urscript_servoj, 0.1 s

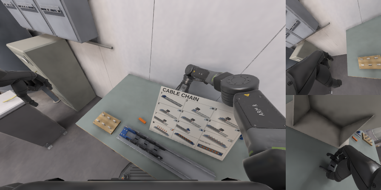R joints 84 25 -118 36 -48 87 43, 534 -286 60, 14 -11 -98, -77 62 -17, 34, tips 15 13 125, 14 80 125, 7 44 65, -10 40 58, -21 40 53. L joints 104 99 -77 129 87 -81 30, 329 403 337, 1 0 -100, -100 0 -1, 49, tips 15 -3 124, 15 -90 125, 6 -43 74, -10 -40 66, -21 -39 60. Torso joints 393. Base. Head 0 48. Camera 71 1 623, 67 0 -74, 0 -100 0
servoj([1.4736, 0.4302, -2.0579, 0.6359, -0.8384, 1.5246, 0.7549]) # right
rq_move(164) # right
set_thumb([0.015, 0.013, 0.125]) # right
set_index([0.014, 0.080, 0.125]) # right
set_middle([0.007, 0.044, 0.065]) # right
set_ring([-0.010, 0.040, 0.058]) # right
set_little([-0.021, 0.040, 0.053]) # right
servoj([1.8219, 1.7253, -1.3397, 2.2436, 1.5106, -1.4060, 0.5309]) # left
rq_move(125) # left
set_thumb([0.015, -0.003, 0.124]) # left
set_index([0.015, -0.090, 0.125]) # left
set_middle([0.006, -0.043, 0.074]) # left
set_ring([-0.010, -0.040, 0.066]) # left
set_little([-0.021, -0.039, 0.060]) # left
set_torso([0.393])
set_base([0.000, 0.000, 0.0000])
set_head([-0.0006, 0.8374])

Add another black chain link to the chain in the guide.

servoj([1.5267, 0.4590, -2.0547, 0.6970, -0.8419, 1.5454, 0.7920]) # right
rq_move(204) # right
set_thumb([0.017, 0.047, 0.116]) # right
set_index([0.018, 0.046, 0.117]) # right
set_middle([0.007, 0.045, 0.063]) # right
set_ring([-0.010, 0.041, 0.057]) # right
set_little([-0.021, 0.041, 0.051]) # right
set_index([0.015, -0.090, 0.126]) # left
set_head([0.0008, 0.8368])
